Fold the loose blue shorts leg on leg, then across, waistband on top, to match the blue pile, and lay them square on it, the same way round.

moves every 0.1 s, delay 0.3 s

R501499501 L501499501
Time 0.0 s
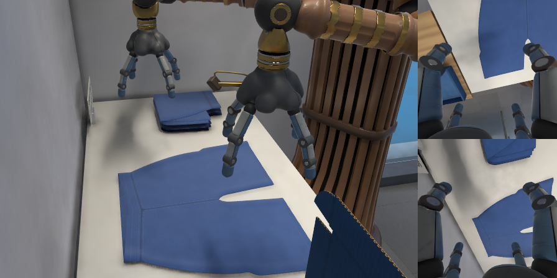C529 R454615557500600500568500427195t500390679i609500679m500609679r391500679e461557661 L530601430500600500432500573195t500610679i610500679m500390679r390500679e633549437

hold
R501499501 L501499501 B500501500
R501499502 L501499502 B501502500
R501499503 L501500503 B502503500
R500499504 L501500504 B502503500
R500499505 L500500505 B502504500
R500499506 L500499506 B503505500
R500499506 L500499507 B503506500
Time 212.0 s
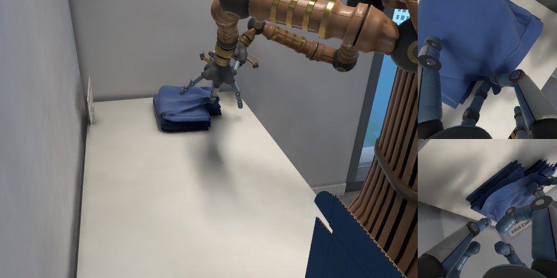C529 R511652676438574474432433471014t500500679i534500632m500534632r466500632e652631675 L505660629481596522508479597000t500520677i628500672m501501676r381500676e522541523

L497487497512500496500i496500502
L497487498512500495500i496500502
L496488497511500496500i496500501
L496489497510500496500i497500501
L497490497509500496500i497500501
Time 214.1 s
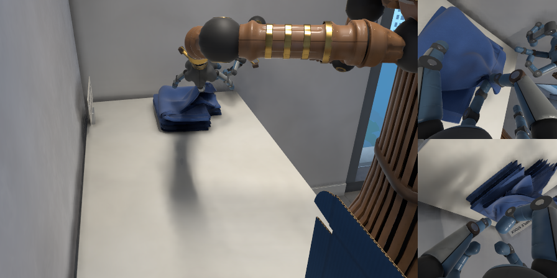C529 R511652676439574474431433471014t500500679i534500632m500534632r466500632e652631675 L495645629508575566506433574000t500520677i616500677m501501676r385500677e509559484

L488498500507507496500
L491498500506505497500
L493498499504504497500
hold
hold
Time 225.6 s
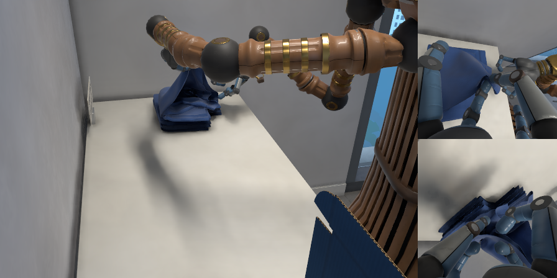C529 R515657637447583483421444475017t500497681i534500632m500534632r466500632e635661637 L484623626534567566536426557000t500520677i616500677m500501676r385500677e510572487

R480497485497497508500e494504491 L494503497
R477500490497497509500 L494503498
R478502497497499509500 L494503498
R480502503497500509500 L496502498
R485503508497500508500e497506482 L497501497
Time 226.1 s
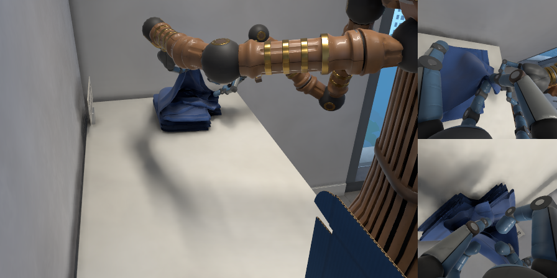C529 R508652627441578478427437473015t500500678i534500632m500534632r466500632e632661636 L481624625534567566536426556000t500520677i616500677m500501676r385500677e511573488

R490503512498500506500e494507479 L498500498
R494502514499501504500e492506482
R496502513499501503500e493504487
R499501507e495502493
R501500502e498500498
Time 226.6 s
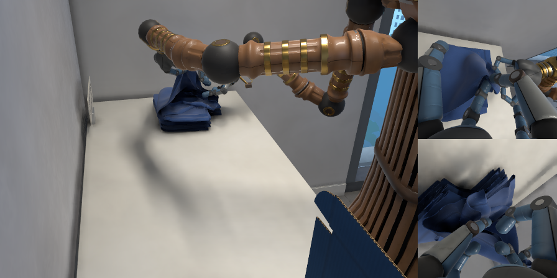C529 R498654630431568473437426476015t500500678i534500632m500534632r466500632e630664628 L478626624534567566536426556000t500520677i616500677m500501676r385500677e511574490

Re499499501
hold
hold
R501499500
R501500502e497499503
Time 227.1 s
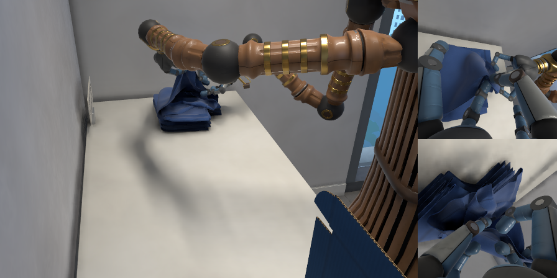C529 R497654634429565473439424477015t500500678i534500632m500534632r466500632e628666624 L477626624534567566536426557000t500520677i616500677m500501676r385500677e511574490

R500501505e496499503 L502500499
R500501508501500499500e495498506 L503501499
R500501511e496497508 L504503499500499500500
R500502513500500499500e498496512 L505505499500498500500
R500503515500500499500 L507506499500498500500
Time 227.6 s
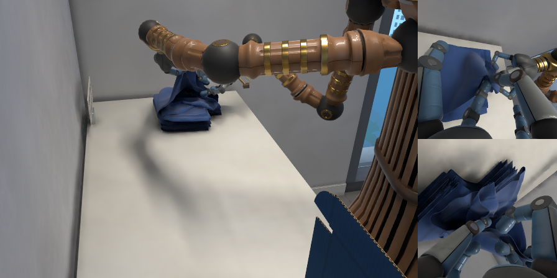C529 R496655636430566473438425477015t500500678i534500632m500534632r466500632e628666624 L478626624534567566536426557000t500520677i616500677m500501676r385500677e511574490

R499502516501500499500 L508507499499498501500
R499502516 L509508499499498501500
R500503516501500499500 L508509499500497500500
R500503516 L509510499499497500500
R500502514500500499500 L509509500499497501500
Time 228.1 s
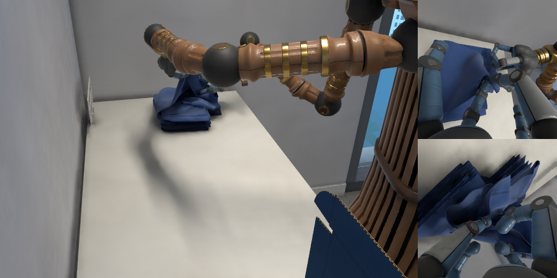C529 R496657644431568474437426476015t500500678i534500632m500534632r466500632e627664630 L481630625531568566535427559000t500520677i616500677m500501676r385500677e511575487

R500501512 L508508500
R500500509 L506507499500498500500
R500500506501501499500 L505505499499498500500
R501500503 L503502499
hold
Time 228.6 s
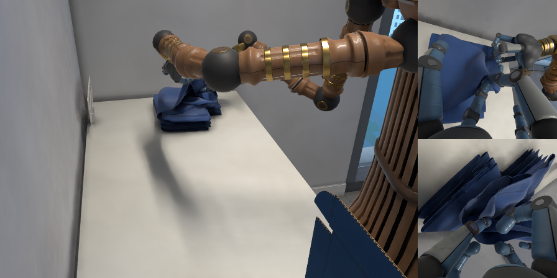C529 R495658652433569474436428476015t500500678i534500632m500534632r466500632e627661637 L484636625527569567532428561000t500520677i616500677m500501676r385500677e511577484

hold
hold
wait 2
R501499501 L503501499500499500500
R501500504t500500501 L504503500500498500500
R501500507 L505504501499497500500
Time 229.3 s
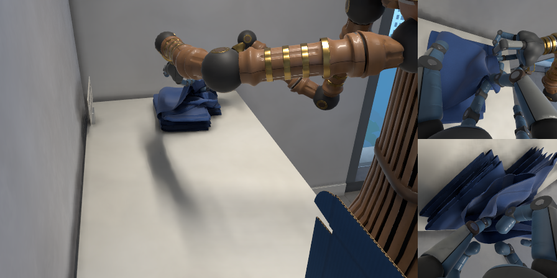C529 R495659654433570475435428476015t500500678i534500632m500534632r466500632e627660638 L485637625526570567531428562000t500520677i616500677m500501676r385500677e511577484

R501500508500501500500t500501500 L507505502499496500500
R501501510e501496509 L508506503499495500500
R501502511501501499500 L509508503498495499500e500495503
R502501512501502499500 L509508504498495499500
R501501512 L509509504498495500500
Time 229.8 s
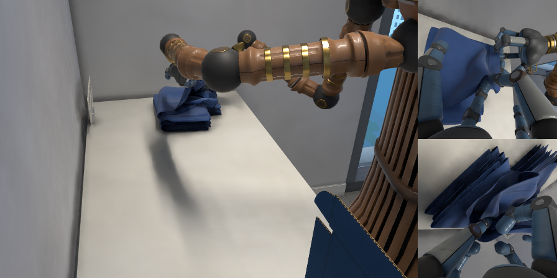C529 R495659657433570475434428476014t500500679i534500632m500534632r466500632e627660639 L487640626523570567527429565000t500520677i616500677m500501676r385500677e511577483

R501501512500501499500 L508508503498494500500
R501501511501501499500 L508507503498495500500
R502501510501502499500t500499500 L508507502499496499500
R502501509 L507506502499496500500
R501500507 L506505502499496500500
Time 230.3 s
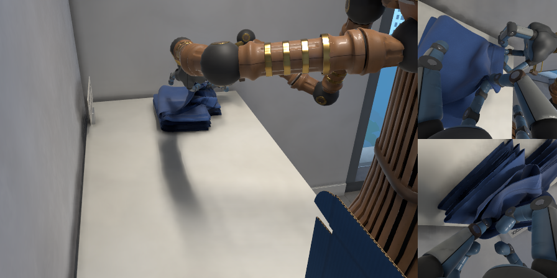C529 R495661665434571477432430477014t500501679i534500632m500534632r466500632e628658643 L491645629517573566519432570000t500520677i616500677m501501676r385500677e510573484

R501500505t500499500 L505503501499497500500
R501499503
L502499499
hold
hold
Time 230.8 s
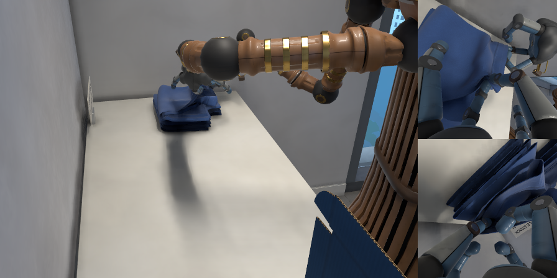C529 R496662669434572478432431478015t500500679i534500632m500534632r466500632e628657645 L494649631513574566514433573000t500520677i616500677m501501676r385500677e510571486

R501499499
hold
L503501499
R502499500500500499500 L506503499500500501500
R502500502 L508505500499499503500
R502500503501500499500t500501500 L510505501499499504500
R502500503501500498500 L512507501500499504500
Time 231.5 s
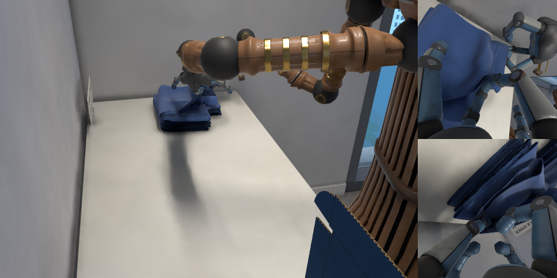C529 R496662669434572478431431478015t500499679i534500632m500534632r466500632e628657645 L495650631513574566514433573000t500520677i616500677m501501676r385500677e510571486

R502500503501500498500 L512508501500498504500
R502500503501500498500 L512508501499498504500
R502500503501500498500 L512507501499499504500
R502500503 L512508501499499504500
R502500502500500499500 L510507501499499504500
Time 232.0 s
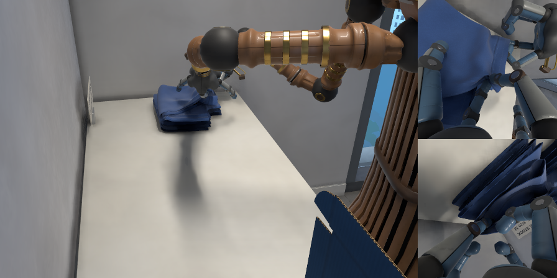C529 R496663671436574479429433477014t500500679i534500632m500534632r466500632e627655648 L500654632506576565517435574000t500520677i616500677m501501676r385500677e510566488

R502500501501500498500t500499500 L510505500500499503500
R502499501 L508503500
hold
hold
hold
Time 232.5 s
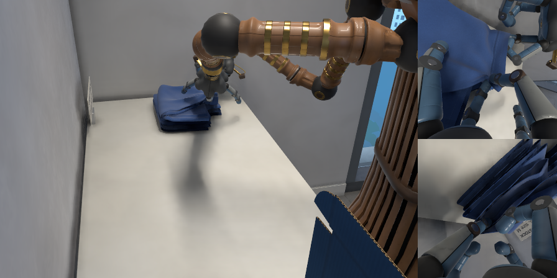C529 R497664673439577480427436476014t500500678i534500632m500534632r466500632e627654650 L505658633500576565519437575000t500520677i616500677m501501676r385500677e510559493

Rt500500501
hold
hold
R503499497
R504499496t500499500
R504498496
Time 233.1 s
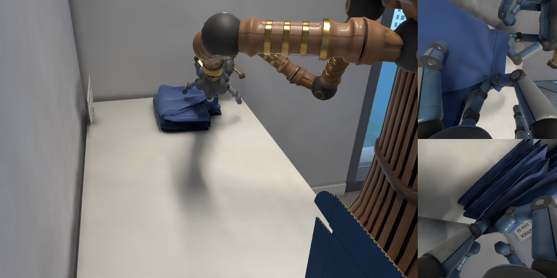C529 R497663673439577480427436476015t500499679i534500632m500534632r466500632e627654650 L505659633500576565519437575000t500520677i616500677m501501676r385500677e511559494

R505498496t500500499
R507499498e503500502
R508498499500500499500e504499503 Le501498504
R508497500
R508497500500500499500
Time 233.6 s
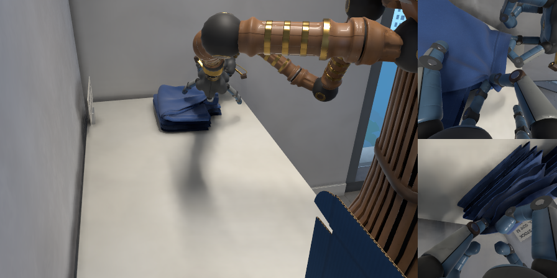C529 R499663672439577480427436476015t500500679i534500632m500534632r466500632e628655648 L505659633500576565519437575000t500520677i616500677m501501676r385500677e511559494

R508498500
R508498500501500498500
R508498500
R508497500
R509497500500500498500
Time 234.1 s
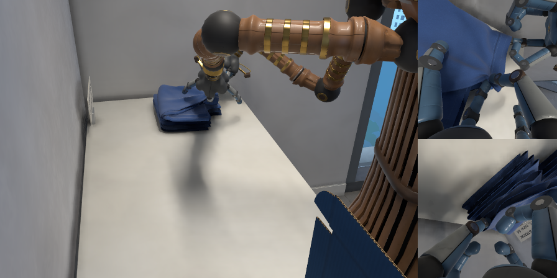C529 R503663672440578481426437476015t500500678i534500632m500534632r466500632e630656648 L505659633500576565519437575000t500520677i616500677m501501676r385500677e511558494

R509497500
R509498501501500498500
R509498501501500497500
R508497500501500497500
R508497500
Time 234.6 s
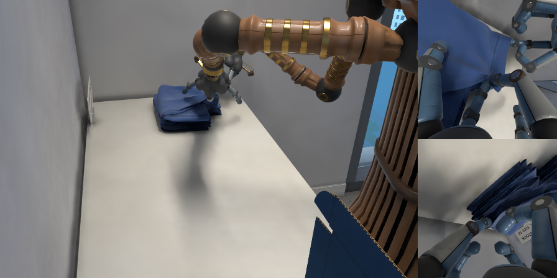C529 R508662673443580481424440476015t500500678i534500632m500534632r466500632e631656648 L505659633500576565519437575000t500520677i616500677m501501676r385500677e511558494

R509497500501500498500
R508497500
hold
R502499499500500499500
hold
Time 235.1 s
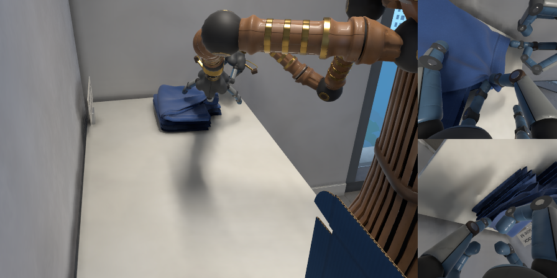C529 R512661674446582483421443475015t500500678i534500632m500534632r466500632e632655648 L505659633500576565519437575000t500520677i616500677m501501676r385500677e511558494

hold
L502500498
L502502497
L502503496
L502502496
L502502497
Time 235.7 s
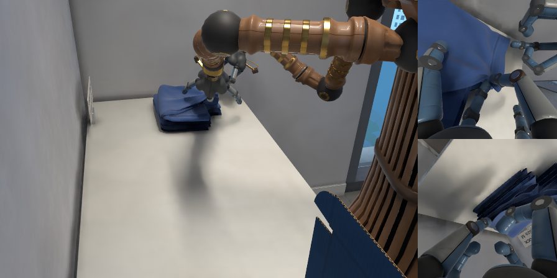C529 R513661674447583483421444475015t500500678i534500632m500534632r466500632e633655649 L505659633500576565519437575000t500520677i616500677m501501676r385500677e511558494

L502502497
hold
hold
hold
Lt500477486i503500499m499530474r497500499
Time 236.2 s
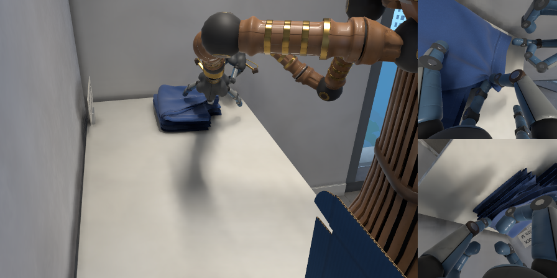C529 R513661674447583483421444475015t500500678i534500632m500534632r466500632e632655649 L506661632500576565519437575000t500520677i616500677m501501676r385500677e511559493

Lt500487493i514500492m499509489r486500493
Lt500500499i524500485m499483501r483500491
Lt500505502i521500486m499475503r479500487
Lt500509504i514500490m499474504r484500489
Lt500506503i509500493m500484503r488500490
Lt500501501m500495501r493500494
hold
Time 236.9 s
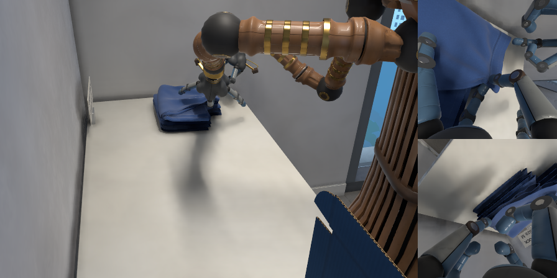C529 R513661674447583483421444475015t500500678i534500632m500534632r466500632e633655649 L506661632500576565519437575011t500520676i637500665m500489676r367500668e511559493

Lm500502500r495500496
Li501500499r498500498
L502499498
hold
L501499498r498500498
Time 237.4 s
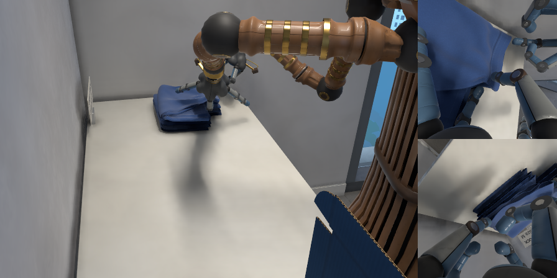C529 R513661674447583483421444475015t500500678i534500632m500534632r466500632e632655649 L506661632500576565519437575030t500525679i645500658m500475679r355500658e511559493

Lr497500497
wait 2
L502498496
L503498492
L504498490
L504498490
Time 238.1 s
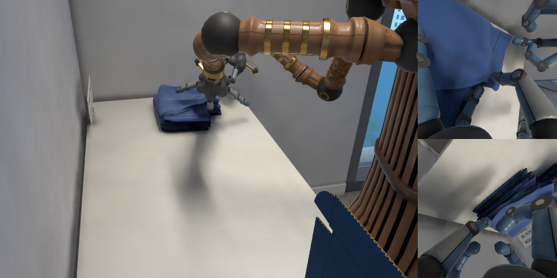C529 R513661674447583483421444475015t500500678i534500632m500534632r466500632e632655649 L506661631500576565519437575030t500525679i646500657m500475679r356500660e510559493

L504498490
L504498490
L503498490
L504498489
L505499489
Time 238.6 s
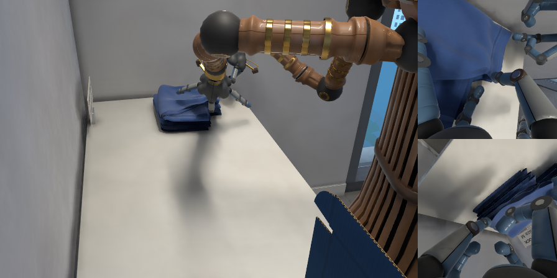C529 R513661674447583483421444475015t500500678i534500632m500534632r466500632e632655649 L507660626500576565519437575030t500525679i646500657m500475679r356500660e510557489

L503499490
L504498490
L504498490
L504499490
L504499489
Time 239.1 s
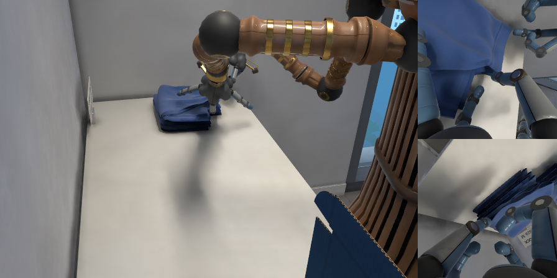C529 R513661674447583483421444475015t500500678i534500632m500534632r466500632e633655649 L508660621499576565519437575030t500525679i646500657m500475679r356500660e509556484

L503498492
L502498496
hold
hold
R502494499500499499500 L503495496499498500500t500502499m500498500
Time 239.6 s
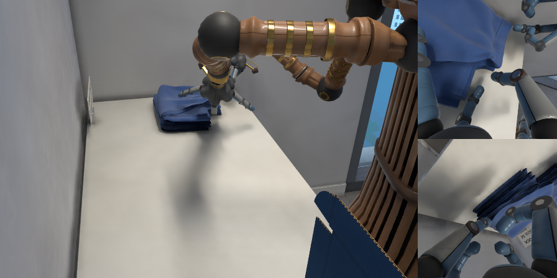C529 R513661674447583483421444475015t500500678i534500632m500534632r466500632e633655649 L510659617500576565519437575029t500525679i646500657m500475679r356500660e509556479

R503488499501499498500 L504490492498497500500t500508499m500492500
R503485498502499497500 L505487490497497499500t500513500m500487500
R503483497502499497500e496487520 L506485488497496498500t500516500m500483500
R503481497502498496500 L507483486496495499500t500517500m500482500
R503480496502498495500 L509481484495495498500t500517500m500481500e502478496
R501479495502498495500 L510480481495495498500t500517500m500481500e502477493
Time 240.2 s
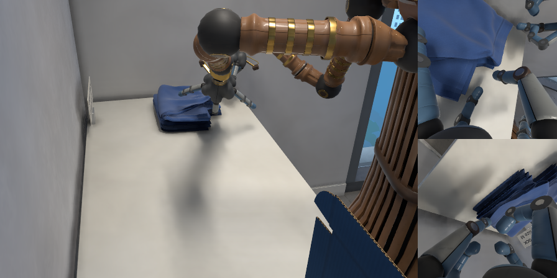C529 R514657674450585484420447473015t500500678i534500632m500534632r466500632e632653653 L511656614498578562516439577044t500532679i646500657m500469679r356500660e509553477

R500477494502498495500 L511480479495494498500t500517500m500481500e503477492
R499477492502498495500e489475528 L512479477495493498500t500517500m500482500e504476491
R497477491502498494500e491468534 L513479475494493497500t500518500m500482500e505475490
R496477490503497494500e489463535 L514479472494493497500t500518500m500482500e506474489
R494479488503497494500e486462533 L516480470494493497500t500517500m500482500
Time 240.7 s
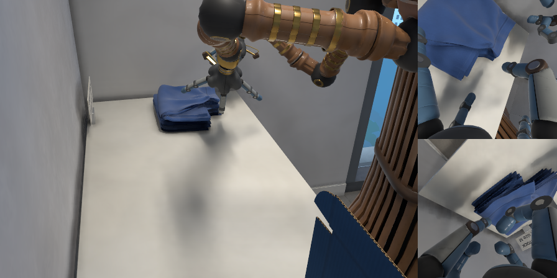C529 R514647672458590486416455469015t500500678i534500632m500534632r466500632e627644665 L515646605494583556505445583099t500560679i646500657m500441679r356500660e510541472

R493480487502497494500e483460530 L517480469494493497500t500517500m500482500
R491480486502497494500e480459527 L517481467493492497500t500519500m500482500e505486483
R489481485502497494500e477458524 L517482466493492497500t500516500m500482500e503496478
R488483484503497494500e475457521 L518484464493493497500t500512500m500483499e502503476
R487486485503498494500e474458517 L518486463493493497500t500507500e503504476
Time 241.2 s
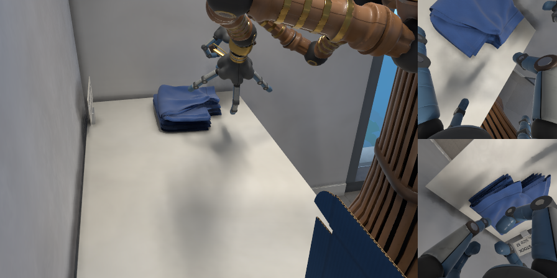C529 R512635667469595489413468463015t500500678i534500632m500534632r466500632e621624683 L522635589491589546490454588156t500588679i646500657m500413679r356500660e513526464

R486488485502498494500e473459513 L518488463494493497500t500507500m500495500
R485489485502498494500e471459510 L518489464494493497500t500504500e506493480
R485490485502497494500e471460506 L518490464494493497500t500501500e504505478
R485492485502497495500e472462503 L517492465494493497500e504505479
R485494485502498495500e472463501 L516494466494493497500
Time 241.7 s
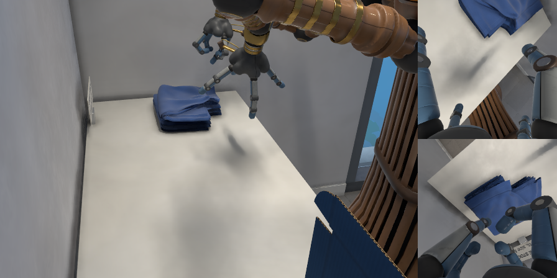C529 R505628659482598493412481457015t500500678i534500632m500534632r466500632e608600694 L531627569490594534475465590195t500609679i646500657m500390678r356500660e516524450

R486496487502498495500e474465499 L515496468495494498500e507497483
R487497488502498496500e475469497 L514497469495495498500e503512480
R487498489502499497500e477480494 L512497472495496498500e502513481
R488499490502499497500e478489492 L511498475496496498500
R491499492501499497500e482491493 L509499480497496498500
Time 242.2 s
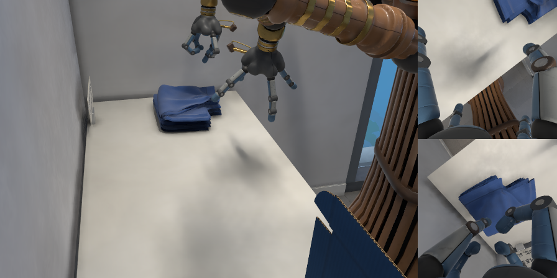C529 R496624651494600497412493453015t500500678i534500632m500534632r466500632e593578696 L540623550490597523461475589195t500610679i646500657m500390679r356500660e520523438

R493499494501499498500e485490494 L507499484497497498500
Re492492497 L505499490
R500499498
hold
hold
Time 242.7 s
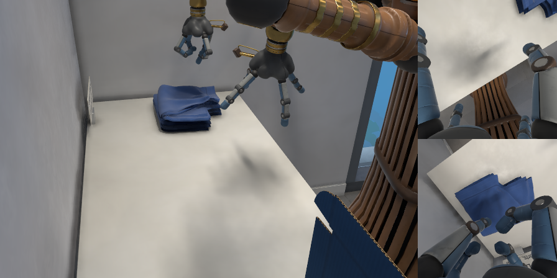C529 R490624647500600500413500451015t500500678i534500632m500534632r466500632e583570693 L545622537492598516454482587195t500610679i646500657m500390679r356500660e523525430

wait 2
L501500499
L500500499
hold
L501500498
hold
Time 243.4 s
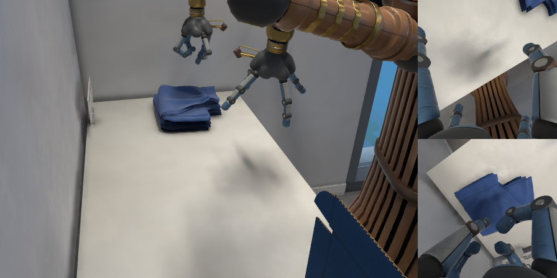C529 R490624647500600500413500451015t500500678i534500632m500534632r466500632e582569693 L545622536492599515454483587195t500610679i646500657m500390679r356500660e523524430

hold
Rt500495503i501500505m500501505r499500505
Rt500468511i512500525m500512525r488500525
Rt500429511i540500544m500540544r460500544
Rt500416501i559500539m500559539r441500539
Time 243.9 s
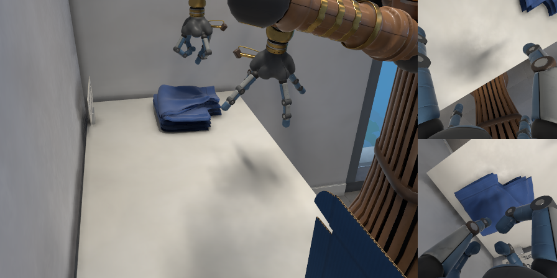C529 R490624647500600500413500451015t500500678i534500632m500534632r466500632e582569693 L545622536492598515454483587195t500610679i646500657m500390679r356500660e523524429

Rt500426489i556500520m500556520r444500520
hold
Rt500481493i519500498m500519498r481500498
hold
Rm500505499
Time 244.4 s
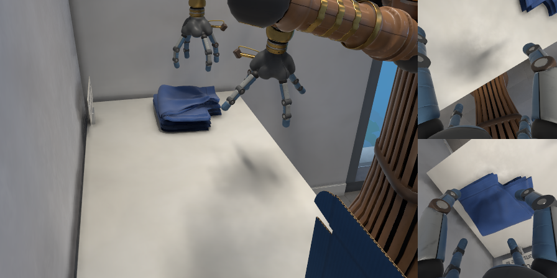C529 R490624647500600500413500451176t500401683i597500680m500597680r403500680e582569693 L545622536492599515454483587195t500610679i646500657m500390679r356500660e523524429

Rr498500500
hold
R499500499t500507500i494500500m500494500r506500500
R496504499500499500500t500506500r505500500
R492508499500498500500t500505500m500495500r505500500
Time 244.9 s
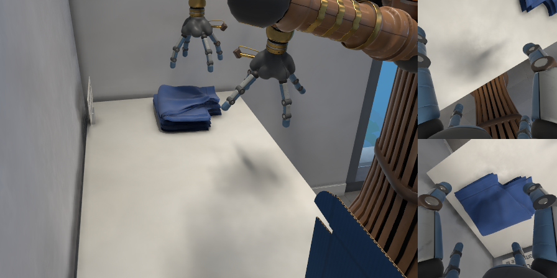C529 R490624647500600500413500451195t500390679i609500679m500610679r390500679e582569693 L545622536492599515454483587195t500610679i646500657m500390679r356500660e523524429

R489510499500497500500t500501501i496500501m500496501r504500501
R489513500500497500500t500508502i486500503m500487503r514500503
R489516500500497500500t500499500i499500500m500499500r501500500
R489517500501497501500t500504500i493500501m500493501r507500501
R490518500501497501500t500497498i507500498m500507498r493500498
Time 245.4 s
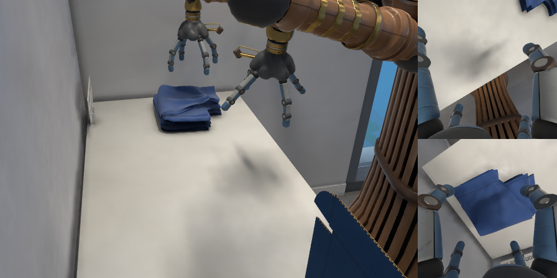C529 R485629647500600500415500448185t500397679i602500679m500602679r398500679e580570691 L545622536492599515454483587195t500610679i646500657m500390679r356500660e523524429

R492519500500497501500t500498499e491506494
R493520499500497500500e492507494
R495519499500497501500
R498518498500497501500
R499515500501497501500
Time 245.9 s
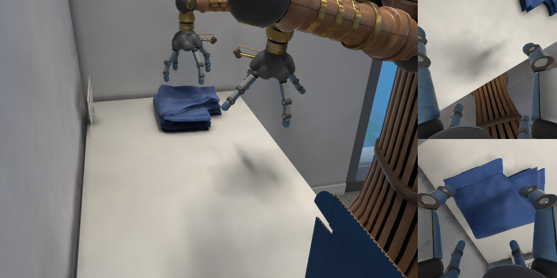C529 R479640648501600500418500443184t500398679i601500679m500601679r398500679e576575688 L545622536492599515454483587195t500610679i646500657m500390679r356500660e523524429

R500513499
R501508499500499500500
R501503499
hold
hold
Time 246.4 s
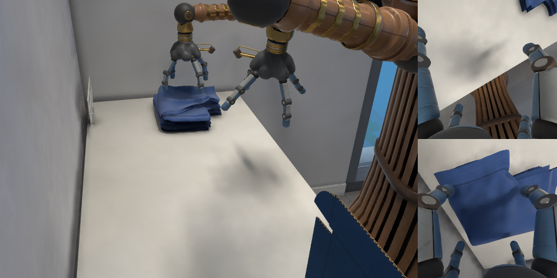C529 R478649647500600500421500439186t500397679i602500679m500603679r397500679e575580687 L545622536492598515454483587195t500610679i646500657m500390679r356500660e523524429

hold
R501498499500494500500
R501498499500489500500
R501498499500488500500
R501498499500488500500e497495499
R501498499500487501500
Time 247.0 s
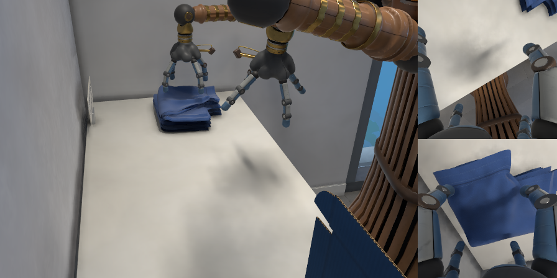C529 R478649647500600500424500435186t500397679i602500679m500603679r397500679e575580686 L545622536492599515454483587195t500610679i646500657m500390679r356500660e523524429

R501498499500487501500
R501499499500488500500
R501499499501488500500
R501499499501488500500
R501499499500489500500
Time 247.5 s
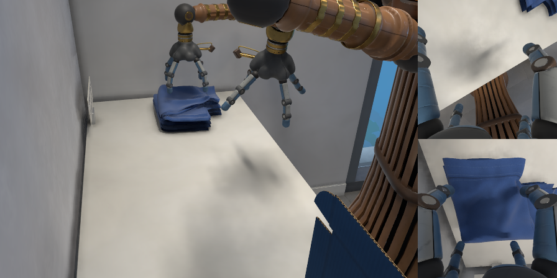C529 R478649647500600500442499419186t500397679i602500679m500603679r397500679e575579687 L545622536492599515454483587195t500610679i646500657m500390679r356500660e523524429

R501503499500493500500
R501508499
R501510499e497502498
R501510499e497502498
R501509499
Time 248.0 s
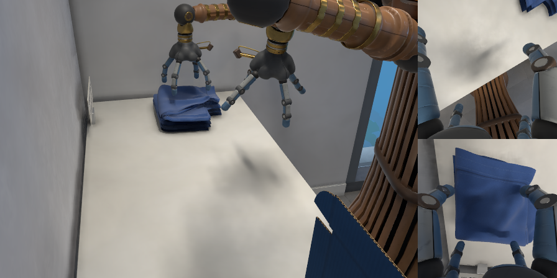C529 R478650648500600500460500408186t500397679i602500679m500603679r397500679e575579687 L545622536492598515454483587195t500610679i646500657m500390679r356500660e523524429

R501508499
R501508499
R501508499
R501507499
R501505499
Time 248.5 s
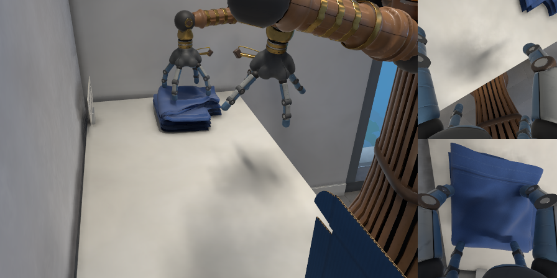C529 R478656648500600500460500408186t500397679i602500679m500603679r397500679e575581686 L545622536492598515454483587195t500610679i646500657m500390679r356500660e523524429

R501505499
R501505499
R501504499
R501502499r501499500
R501501499
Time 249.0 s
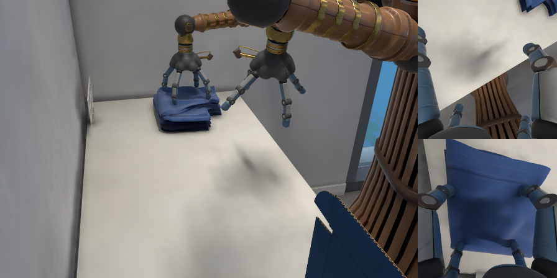C529 R478660648500600500460500408186t500397679i602500679m500603679r397500679e575583686 L545622536492598515454483587195t500610679i646500657m500390679r356500660e523524429

hold
hold
hold
R501500499
R501502499
